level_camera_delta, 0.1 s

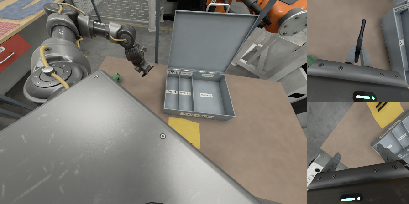R 445 243 17, 0 100 0, -74 0 67, 110. L -53 546 527, 22 94 27, 78 0 -63, 16. Base. Head 42 62. Camera 1485, 0 88 47, 100 0 0

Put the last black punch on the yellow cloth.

R500500500 L502498483500481501494 B500500500
